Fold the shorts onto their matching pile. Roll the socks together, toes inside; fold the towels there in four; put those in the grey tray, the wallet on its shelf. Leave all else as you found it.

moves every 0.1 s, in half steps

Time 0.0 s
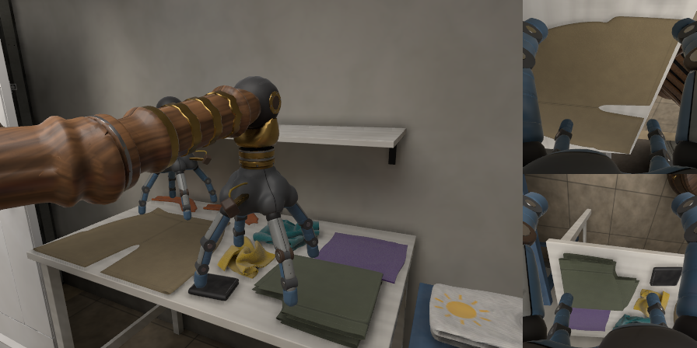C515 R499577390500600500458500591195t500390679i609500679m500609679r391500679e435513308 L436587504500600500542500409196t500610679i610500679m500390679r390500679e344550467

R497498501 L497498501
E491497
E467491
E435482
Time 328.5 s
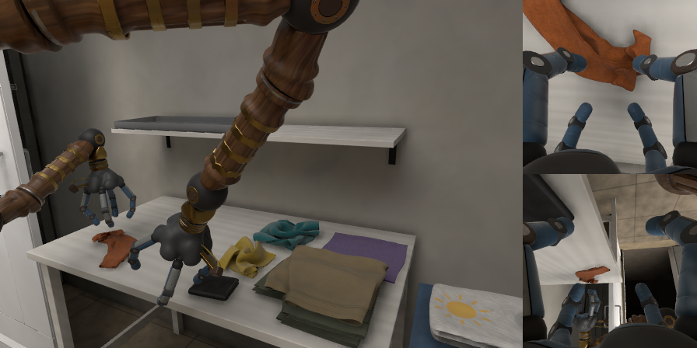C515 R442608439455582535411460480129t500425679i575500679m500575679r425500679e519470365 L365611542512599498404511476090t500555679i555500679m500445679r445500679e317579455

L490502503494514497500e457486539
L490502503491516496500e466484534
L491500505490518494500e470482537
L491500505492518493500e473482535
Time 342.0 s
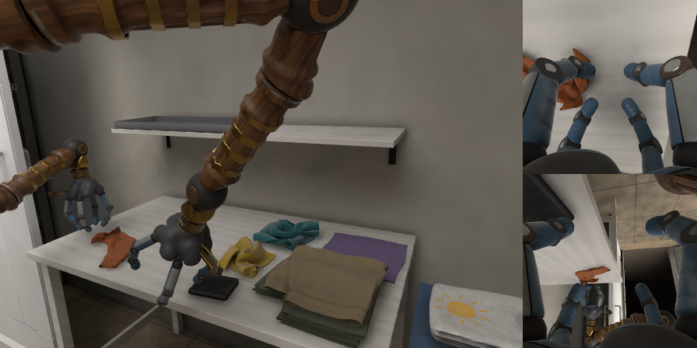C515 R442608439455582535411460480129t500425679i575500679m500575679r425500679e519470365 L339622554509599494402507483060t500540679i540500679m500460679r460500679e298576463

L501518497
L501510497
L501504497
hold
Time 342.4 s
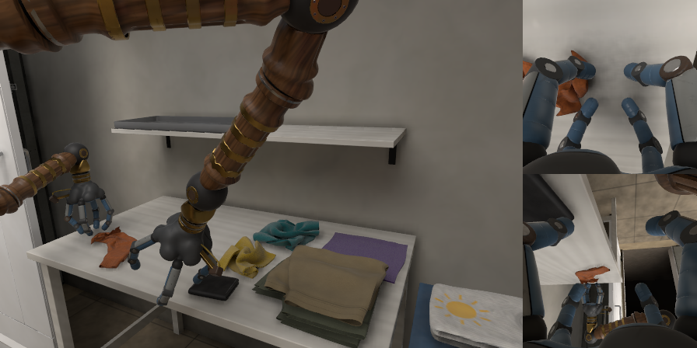C515 R442608439455582535411460480129t500425679i575500679m500575679r425500679e519470365 L339626554509599494402508482060t500540679i540500679m500460679r460500679e299576462

hold
L496506500
L494512501
L496512500
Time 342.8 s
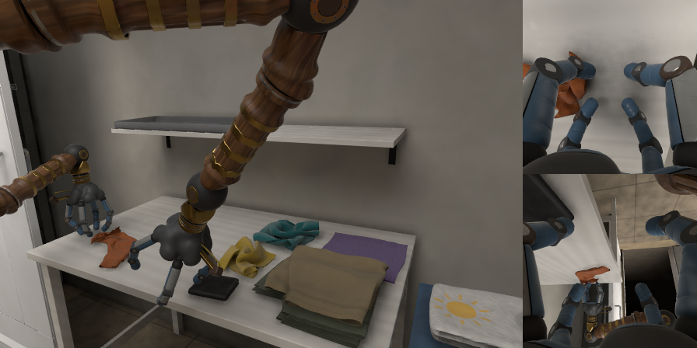C515 R442608439455582535411460480129t500425679i575500679m500575679r425500679e519470365 L339627554509599494402508482060t500540679i540500679m500460679r460500679e299577461

L497508499
L501504497
L504500498
L509498495
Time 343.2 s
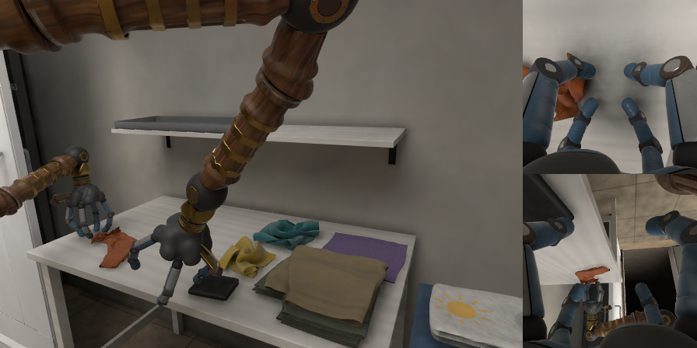C515 R442608439455582535411460480129t500425679i575500679m500575679r425500679e519470365 L339628554509599494402508482060t500540679i540500679m500460679r460500679e299577461

L512500493
L513500491499500498500
L515500490
L516500492499500498500
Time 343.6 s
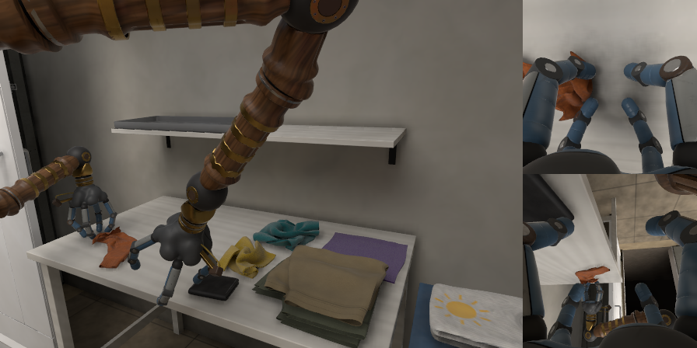C515 R442608439455582535411460480129t500425679i575500679m500575679r425500679e519470365 L342629553509599494402508482060t500540679i540500679m500460679r460500679e300577461

L514500492
L512498493499502498500
L514498492
L515498494499504498500
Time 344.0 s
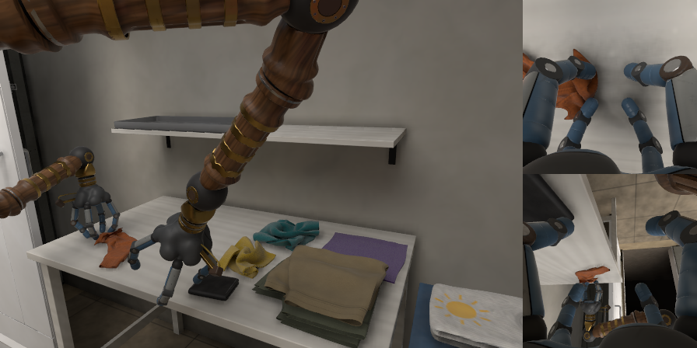C515 R442608439455582535411460480129t500425679i575500679m500575679r425500679e519470365 L346629552510599493402509483060t500540679i540500679m500460679r460500679e301577461

L517498493498504496500
L515498494498504496500
L515498494499504498500
L515498494499504498500
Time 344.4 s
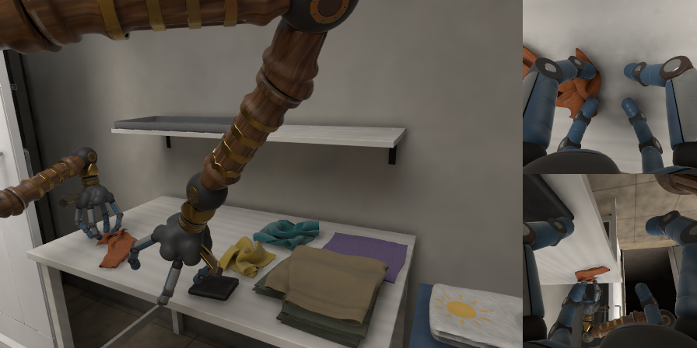C515 R442608439455582535411460480129t500425679i575500679m500575679r425500679e519470365 L350629550512599491402510486060t500540679i540500679m500460679r460500679e302577461

L515498494498504496500
L515498494498504496500
L513500495499504498500
L512500493497504499500
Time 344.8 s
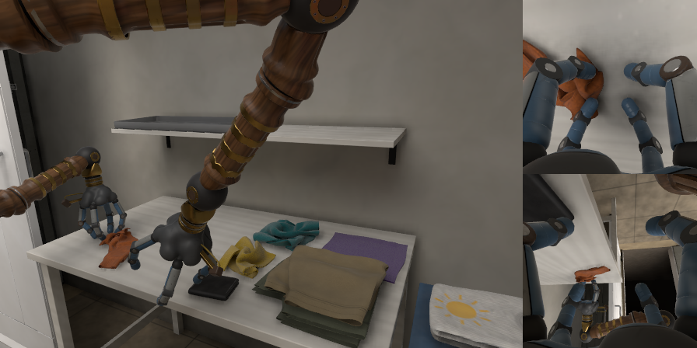C515 R442608439455582535411460480129t500425679i575500679m500575679r425500679e519470365 L354629549513599490401512489060t500540679i540500679m500460679r460500679e303576462

L512498493
L513498495498504496500
L513500495
L507500496
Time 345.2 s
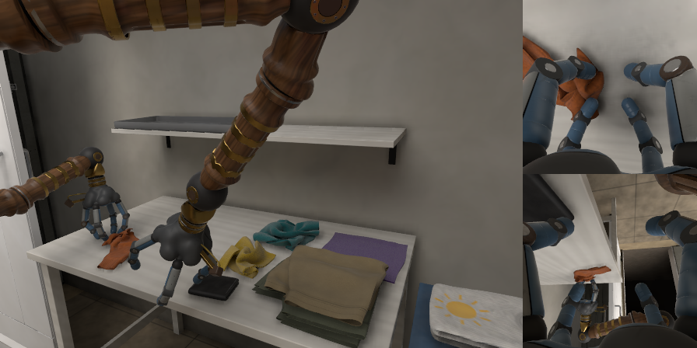C515 R442608439455582535411460480129t500425679i575500679m500575679r425500679e519470365 L357629548514598488401513491060t500540679i540500679m500460679r460500679e304576463

hold
hold
hold
L492490502500502500500t500504500i504500500m500496500r496500500
L487482505503504501500t500509500i509500500m500490500r491500500
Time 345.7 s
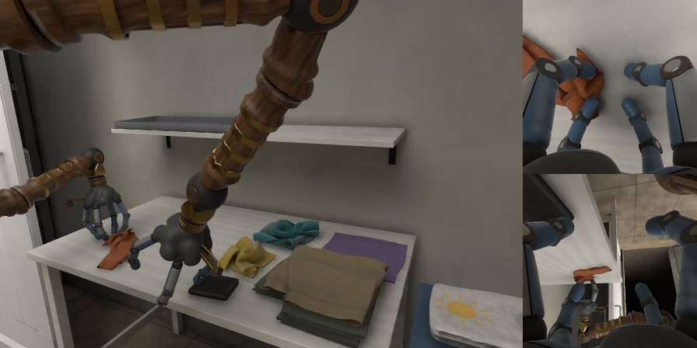C515 R442608439455582535411460480129t500425679i575500679m500575679r425500679e519470365 L357628548514598488401513492062t500541679i541500679m500460679r459500679e304576463

L488480507t500512500i512500500m500487500r488500500
L491482505501502502500
L493482504502502504500m500495500
L495482503
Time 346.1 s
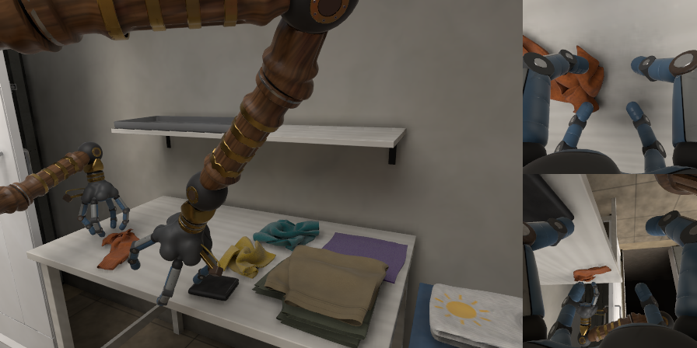C515 R442608439455582535411460480129t500425679i575500679m500575679r425500679e519470365 L355624550512599489401512494085t500552679i552500679m500448679r448500679e303575464

L498480501502502504500
L502480499504502503500
L507484496504502503500
L509488495
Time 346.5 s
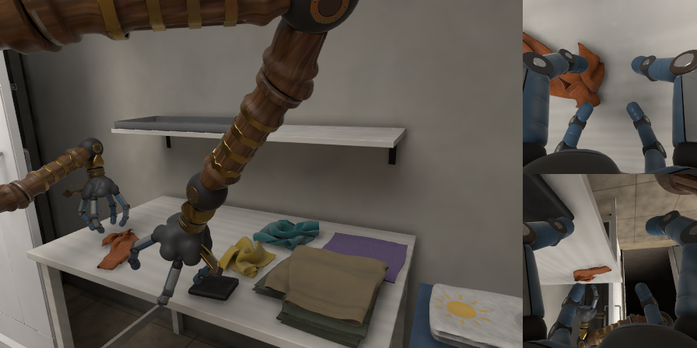C515 R442608439455582535411460480129t500425679i575500679m500575679r425500679e519470365 L356620550510599491401510496086t500553679i552500679m500447679r448500679e304575464

L512492493502502504500
L516498492
L519502490504500503500
L518502491504500503500
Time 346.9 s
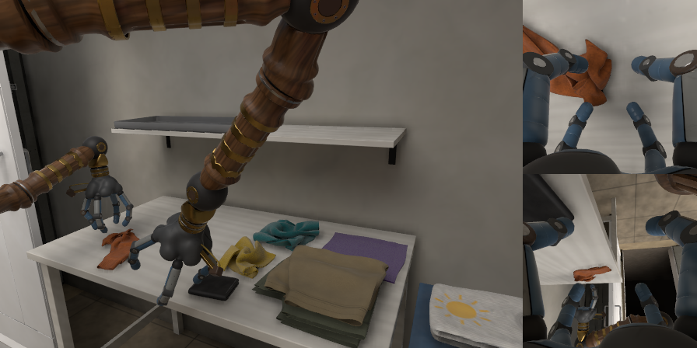C515 R442608439455582535411460480129t500425679i575500679m500575679r425500679e519470365 L359620548508599493400507496086t500553679i552500679m500447679r448500679e305575464

L510502493
L504504495
L501508497500500500500
L499510498
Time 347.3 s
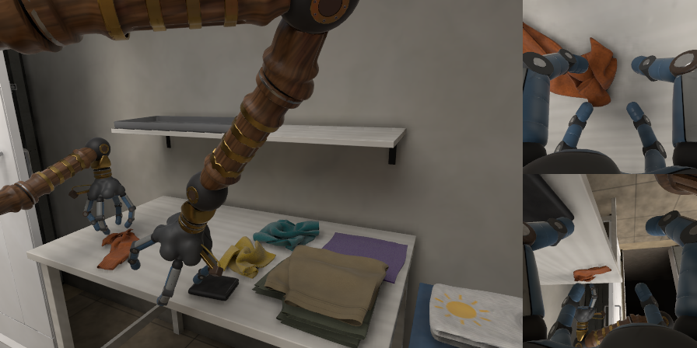C515 R442608439455582535411460480129t500425679i575500679m500575679r425500679e519470365 L361621548507600494400506497086t500553679i552500679m500447679r448500679e306575464

L497512499
L497514499
L499516498
L499518498
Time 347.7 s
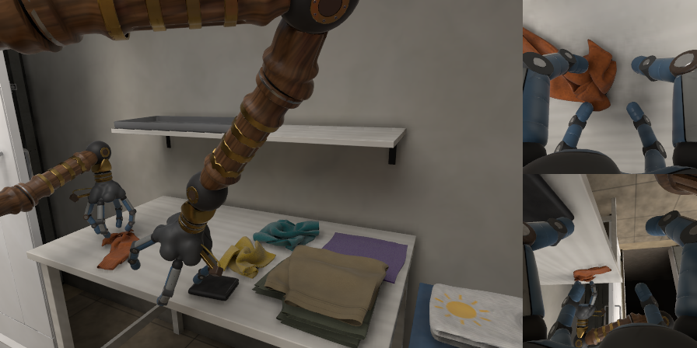C515 R442608439455582535411460480129t500425679i575500679m500575679r425500679e519470365 L361624548507600494400507497086t500553679i552500679m500447679r448500679e306576463

L497518499
L497518499
L497512499
hold
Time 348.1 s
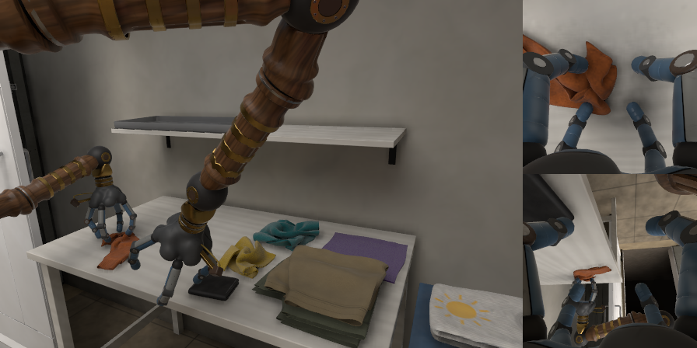C515 R442608439455582535411460480129t500425679i575500679m500575679r425500679e519470365 L361628548507600493400506497086t500553679i552500679m500447679r448500679e306576462

hold
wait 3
L499500498
L499502498
L499504498
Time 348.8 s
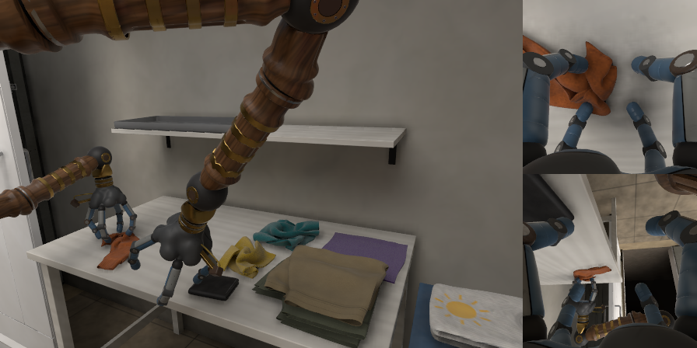C515 R442608439455582535411460480129t500425679i575500679m500575679r425500679e519470365 L361629548507600494400506497086t500553679i552500679m500447679r448500679e306576462

L499504498
L499504498
L497504499
L497502499
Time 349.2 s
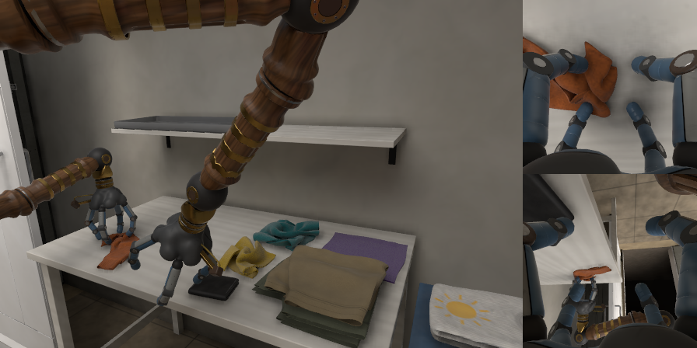C515 R442608439455582535411460480129t500425679i575500679m500575679r425500679e519470365 L361630547507600494400507497086t500553679i552500679m500447679r448500679e306576462

L497504499
Lr499500500
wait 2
L499502498t500496500i494500500m500505500r504501500
L499502498500498500500
Lt500495500i494500500m500505500
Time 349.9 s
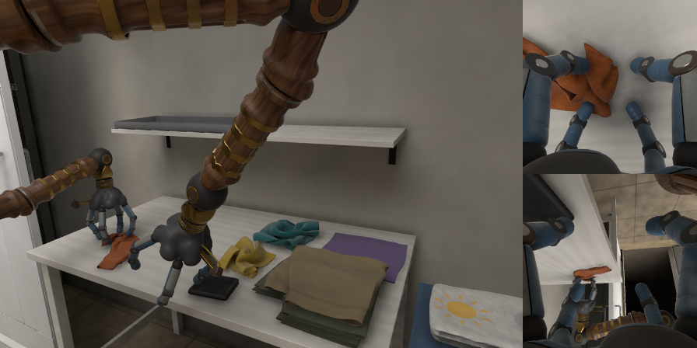C515 R442608439455582535411460480129t500425679i575500679m500575679r425500679e519470366 L361630548506600494400506496080t500550679i549500679m500451679r450500679e307576461

Lt500496500i494500500m500505500r504500500
L499502498498500496500t500496500i494500500m500505500r504500500
Lt500496500i494500500m500505500r504500500
Lt500496500i494500500m500505500r504500500
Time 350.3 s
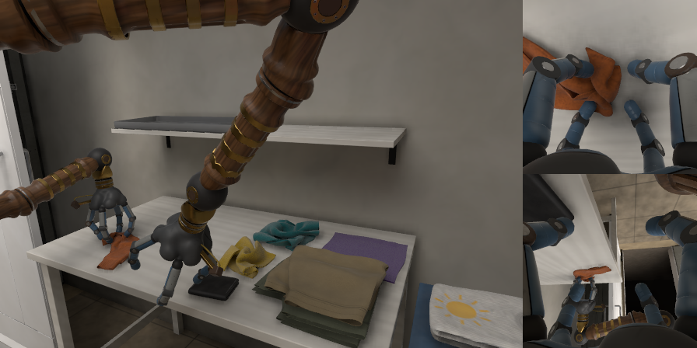C515 R442608439455582535411460480129t500425679i575500679m500575679r425500679e519470366 L361630548507600494400507496070t500545679i542500679m500456679r455500678e306576462

L499502498497500499500t500496500i494500500m500505500r504500500
L499502498496500497500t500496501i494500500m500505500r504500501
L499502498t500496501i494500500m500505500r504500501
L498502496498500496500t500495500i494500499m500505500r504500500
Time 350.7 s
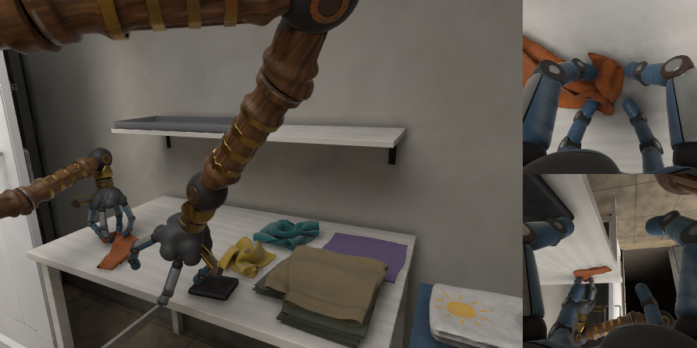C515 R442608439455582535411460480129t500425679i575500679m500575679r425500679e519470366 L361630548507599493400507496060t500541679i535500679m500462679r459500679e307576462

Lt500494500i494500500m500505500r506500500
L499502498498500496500t500494500i494500500m500505500r506500500
L497502499498500496500t500495500i495500500m500506500r505500500
L497502499498500496500t500494500i494500500m500506500r505500500
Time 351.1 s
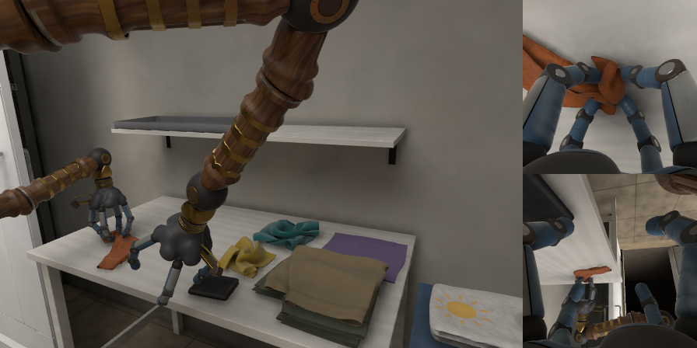C515 R442608439455582535411460480129t500425679i575500679m500575679r425500679e519470366 L361630547508599492400508496048t500534679i529500679m500467679r465500679e306576462

L499502498497500495500t500495500i494500500m500506500r505500500
L499502498495500496500t500495500i494500500m500506500r505500500
L497502499t500495500i493500499m500506499r505500500
L497502499498500496500t500495500i493500499m500506499r505500500
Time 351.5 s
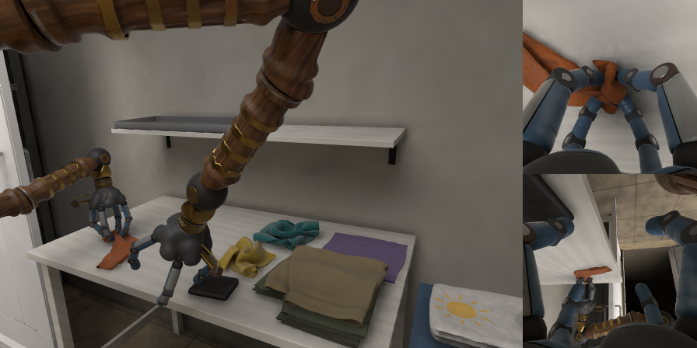C515 R442608439455582535411460480129t500425679i575500679m500575679r425500679e519470366 L361630548510599490401510495034t500527679i522500680m500474679r471500679e306576463

L499502498497500495500t500495500i494500499m500506499r505500500
L499502498494500494500t500495500i494500500m500505500r505500500
L497502499495500496500t500495500i494500500m500505500r505500500
L496502497495500496500t500495500i494500500m500506500r505500500
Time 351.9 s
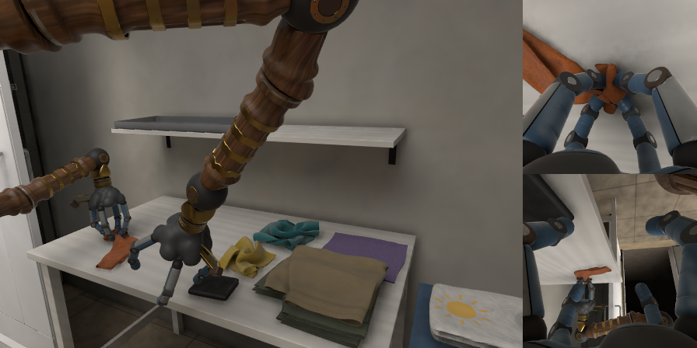C515 R442608439455582535411460480129t500425679i575500679m500575679r425500679e519470365 L361630548513598487401513495023t500521679i517500680m500479680r477500679e306575464

L496502497494500494500t500495500i492500499m500507499r505500500
L497502499494500492500t500495500i491500498m500508499r506500500
L497504499494500492500t500494500i493500498m501509499r506500500
L499504498494500492500t500498499i496500497m501504498r507500499
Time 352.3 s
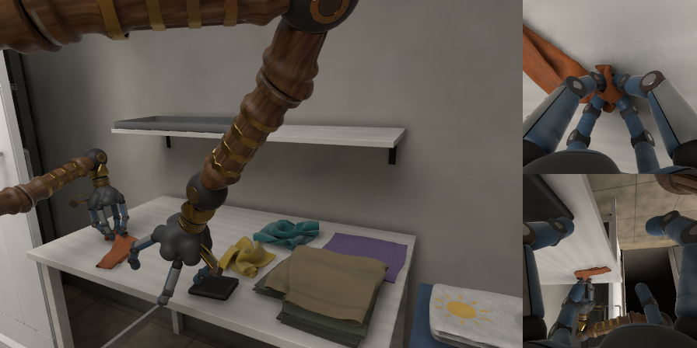C515 R442608439455582535411460480129t500425679i575500679m500575679r425500679e519470366 L361629548518597483402517494017t500517680i515500682m499481682r480500680e306574465

L499504498r508500499
L499504498r509500498
L498502496t500492497i487500494m501514494r509500495
Lt500485492i476500487m500525487r518500488
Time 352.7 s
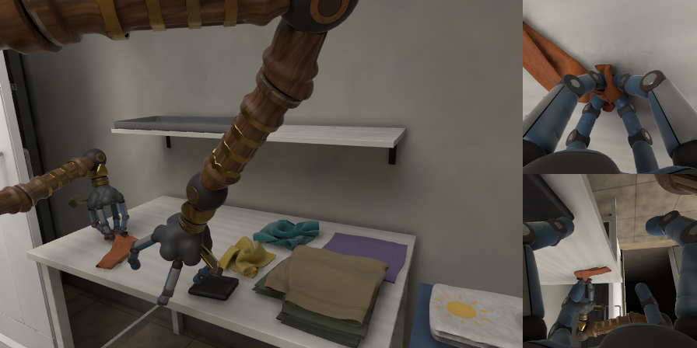C515 R442608439455582535411460480129t500425679i575500679m500575679r425500679e519470366 L361629548520596482402519494017t500517680i515500681m500481681r484499681e305574466

Lt500478487i467500478m500534479r528501480
Lt500477486i466500476m501535477r530501479
hold
Lt500478487
L499502498
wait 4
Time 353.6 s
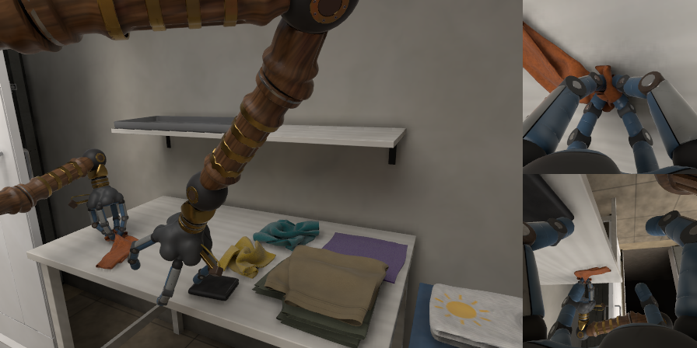C515 R442608439455582535411460480129t500425679i575500679m500575679r425500679e519470365 L361630548520596482402519494013t500516679i513500680m499483681r485499679e305574465

L498496501505500504500
L500494500509502509500
L500490500511502512500
L500488500513502516500t500483491i474500484m501527484r521501487
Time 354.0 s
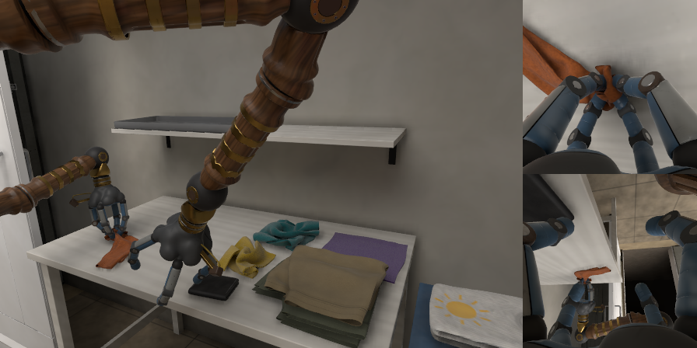C515 R442608439455582535411460480129t500425679i575500679m500575679r425500679e519470365 L361629548514598487401514496013t500516679i513500680m499483681r485499679e306575464

L499486498515502515500t500489494i482500490m501519490r513501492
L500488496516502517500
L500488496518500517500
L503488496518502517500t500487493i480500488m501521489r516500491
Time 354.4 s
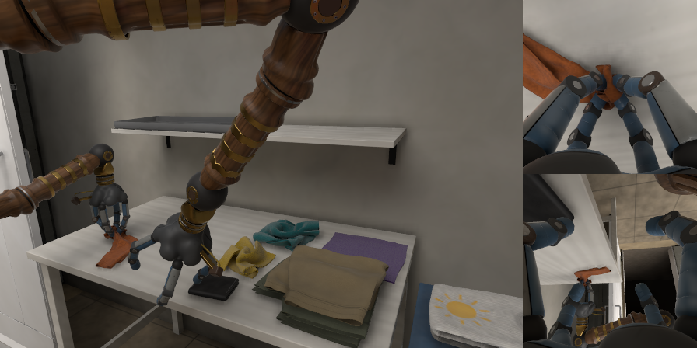C515 R442608439455582535411460480129t500425679i575500679m500575679r425500679e519470365 L361626548500600501400500498014t500516680i514500681m499483681r485500679e307577461

L504488495520502521500
L505490493521502523500t500488494i481500489m501519490r514500492
L506490490524502524500t500486492i478500487m501522487r517500490
L506490490525502525500t500488493i480499489m501520489r515500491
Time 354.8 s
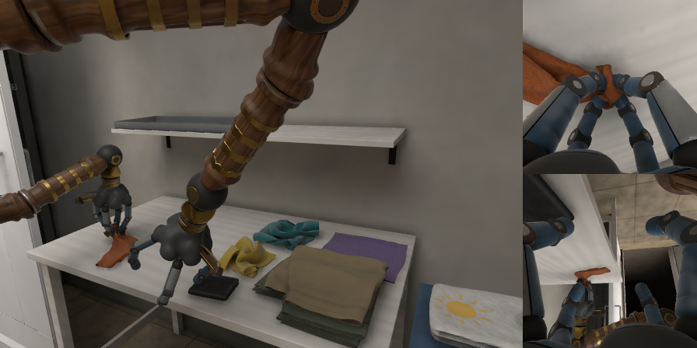C515 R442608439455582535411460480129t500425679i575500679m500575679r425500679e519470365 L362623547483597517401483498014t500516680i514501681m499483681r485500679e309579457

L506492490525504525500t500486492i478499487m501522487r517500490
L506496490524504524500t500484491i475499485m501524485r520500488
L508500489523502522500t500482490i473499483m501527483r523500486
L508502489522502520500t500480488i470499480m501530481r525500483
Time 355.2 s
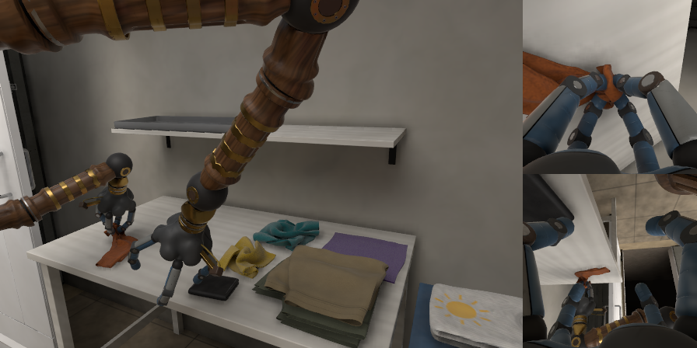C515 R442608439455582535411460480129t500425679i575500679m500575679r425500679e519470366 L364622546467588534406466496013t500516680i513501681m499484680r485500679e311581453

L509502486522504520500t500478487i468499478m501532479r528500481
L509504486521504518500t500484491i475499485m501525486r520500488
L509506486518502517500t500482490i473499483m501527484r522500486
L508508489518502517500t500484491i475499485m501525486r520500488
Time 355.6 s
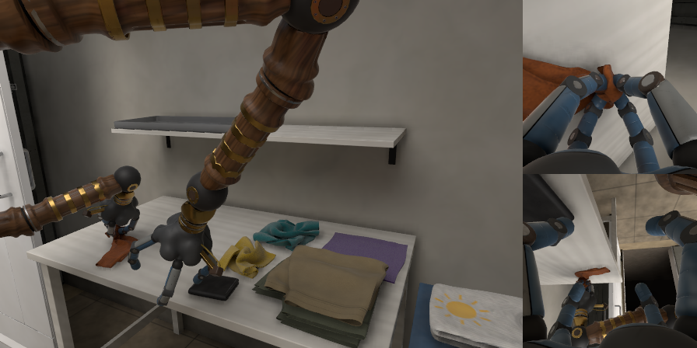C515 R442608439455582535411460480129t500425679i575500679m500575679r425500679e519470366 L365623544456577547411454492013t500517680i513501681m499484681r485500679e312582449

L506508490517502516500t500485492i478499487m501522487r517500490
L504508491516500512500t500487493i480499489m501519489r515500491
L504508491513500511500t500488494i482499490m501518490r514499492
L504508491512500510500
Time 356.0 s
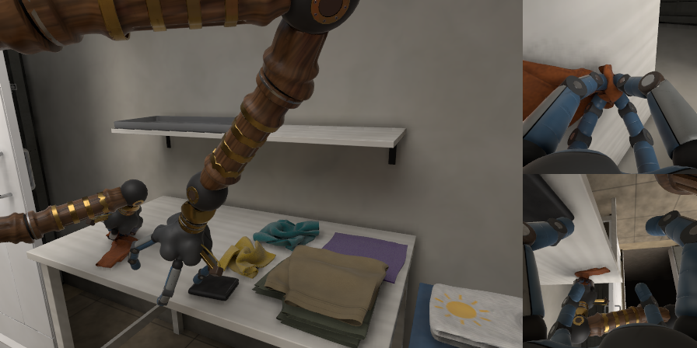C515 R442608439455582535411460480129t500425679i575500679m500575679r425500679e519470366 L367625542449566555416447487014t500517680i513501681m499484681r485501679e314583447

L503508494509500509500
L502506495509500509500
L500506496509500509500
L500508496507500505500
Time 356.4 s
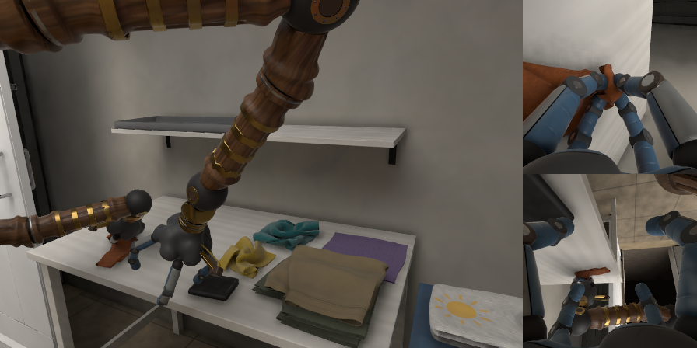C515 R442608439455582535411460480129t500425679i575500679m500575679r425500679e519470366 L367626542445559560420443483014t500517680i513501681m499484681r485501679e315583447

hold
L499502498
hold
Lt500485492i478499487m501521488r517499490
Lt500486492i480499488m501520489r516499491
Lt500485492i479499487m501521488r517499490
Lt500485491i478499486m501522487r518499489
L496500500501500502500t500493494i489499491m502512491r509499493
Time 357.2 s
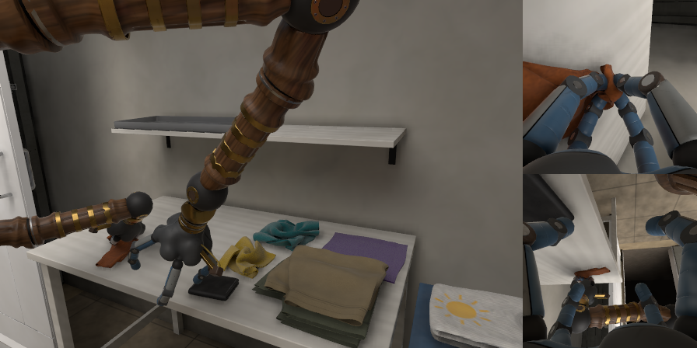C515 R442608439455582535411460480129t500425679i575500679m500575679r425500679e519470366 L368627542445558560420442483013t500517680i513501680m498484680r485501679e316583447

L496498500t500509498i509499497m502493497r491499498
L496496497499502498500t500519499i523499499m501480499r479499500
L498496496498502496500t500520500i525498500m501478500r477499501
L500494496492500493500i524498501m501481501r483500502
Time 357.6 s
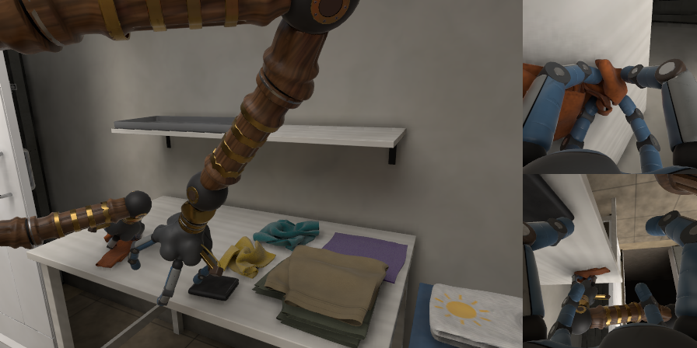C515 R442608439455582535411460480129t500425679i575500679m500575679r425500679e519470366 L368626541446559560419443484050t500536678i532501678m500467678r465500678e315583446

L501494497486500487500i517498501m500492501r493500501
L499496498481500481500t500500501i512498501
L498496496477498478500
L499496498475498479500t500499500m500501500r501500500
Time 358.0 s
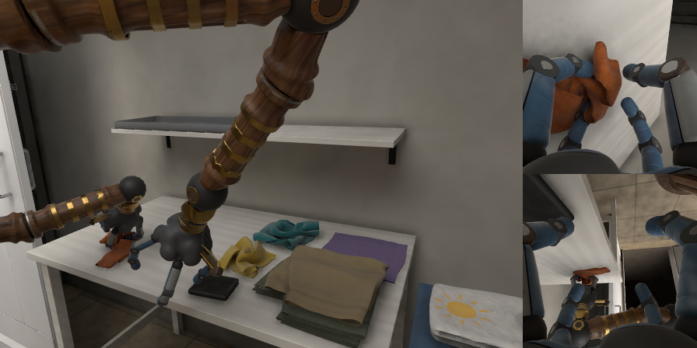C515 R442608439455582535411460480129t500425679i575500679m500575679r425500679e519470366 L369626540455575549412453492057t500538679i543501678m500461679r462500679e314583447

L499496498477500478500i503498501
L499498498478500480500i501498501
L498498496479500482500i499498501e492492518
L499498498479500482500i497499501
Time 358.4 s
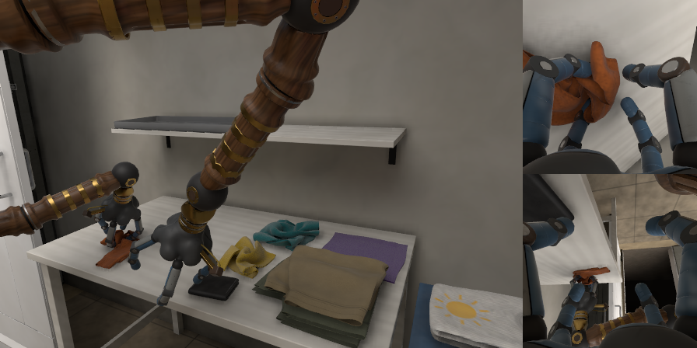C515 R442608439455582535411460480129t500425679i575500679m500575679r425500679e519470366 L369626539467588536406465499056t500537679i544499679m500462679r462500679e313582449

L499498498481500481500i496499501
L501498497481500481500i495501500
L502498495482500483500
L502498495484500486500i497501499
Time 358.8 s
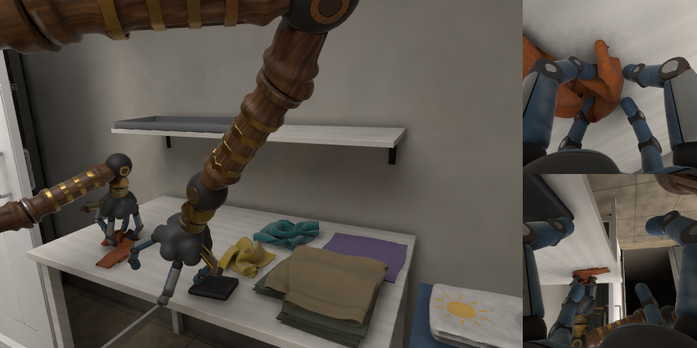C515 R442608439455582535411460480129t500425679i575500679m500575679r425500679e519470365 L371626538480595523402478503056t500537679i539500679m500462679r462500679e311582451

L502498495486500487500
L500500496486500487500
L498500496486500487500
L499498498487500489500
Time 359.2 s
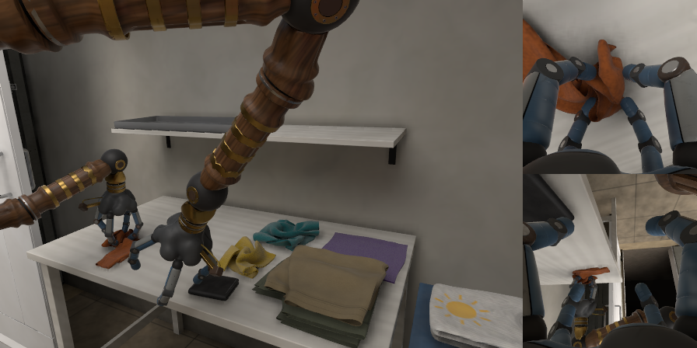C515 R442608439455582535411460480129t500425679i575500679m500575679r425500679e519470365 L371626537489599513401488504056t500537679i538500679m500462679r462500679e311581453

L501498497490500490500
L501500497492500493500
L498500496493500495500
L498498496494500494500
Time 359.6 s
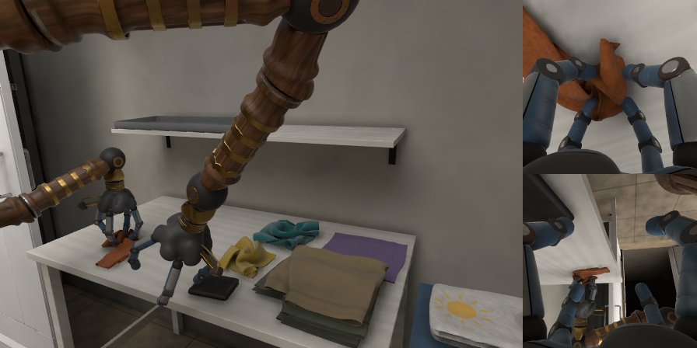C515 R442608439455582535411460480129t500425679i575500679m500575679r425500679e519470365 L372626536493600507400493505056t500537679i538500679m500462679r462500679e311580454

L499498498
L499498498499500498500
hold
hold
L497498499t500501500m500499500r499500500
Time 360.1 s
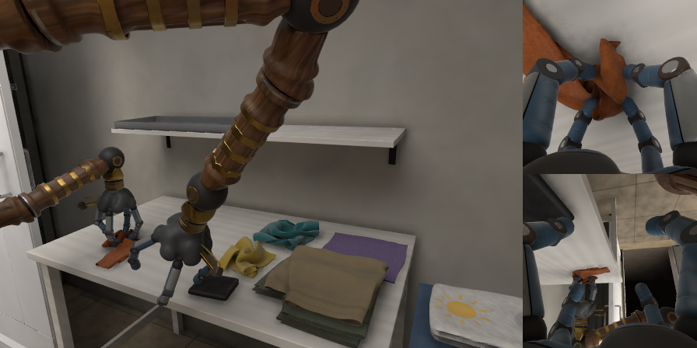C515 R442608439455582535411460480129t500425679i575500679m500575679r425500679e519470365 L372626536495600506400495505056t500537679i538500679m500462679r462500679e310580454

L496492500t500502500i502500500m500498500r498500500
L495486503501498502500
L494484506
L492486506504500503500
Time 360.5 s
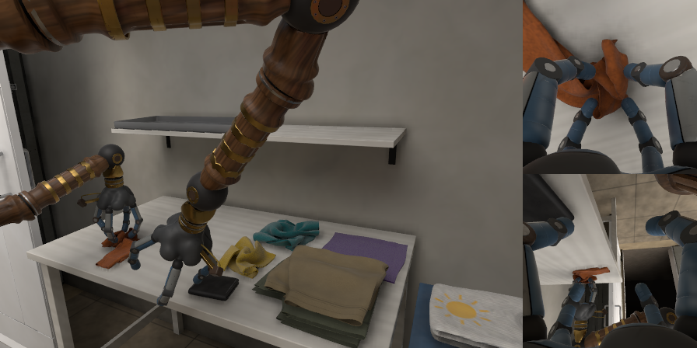C515 R442608439455582535411460480129t500425679i575500679m500575679r425500679e519470365 L372624537494600506400494504060t500539679i540500679m500460679r461500679e310580455

L490488507504500503500
L489490508504500503500
L486492512505500504500
L485494510505500504500
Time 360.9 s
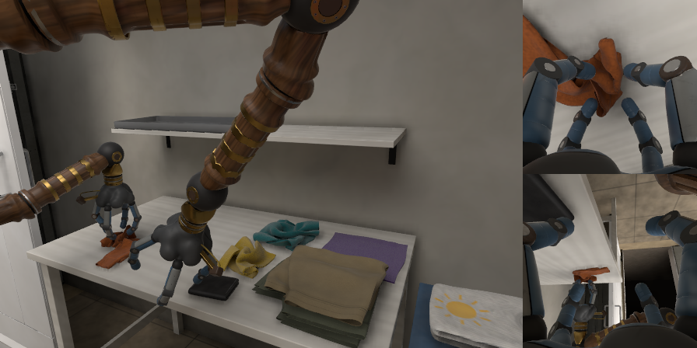C515 R442608439455582535411460480129t500425679i575500679m500575679r425500679e519470365 L370622539491599509400491504060t500539679i540500679m500460679r461500679e310579456

L485494510
L484496513504500503500
L484498513
L484500513501500502500
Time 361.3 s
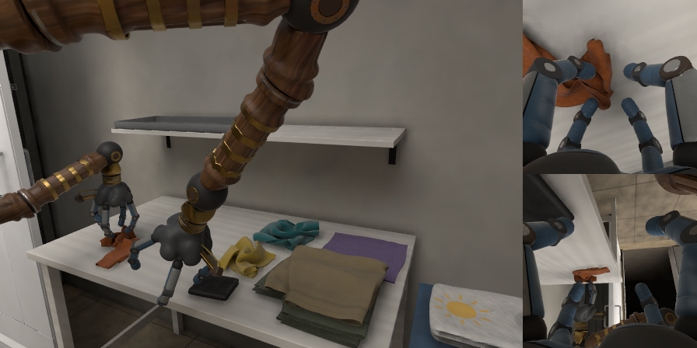C515 R442608439455582535411460480129t500425679i575500679m500575679r425500679e519470365 L366621542489599512401489504060t500539679i540500679m500460679r461500679e309579456

L484502513
L484502513
L484502513
L484504513
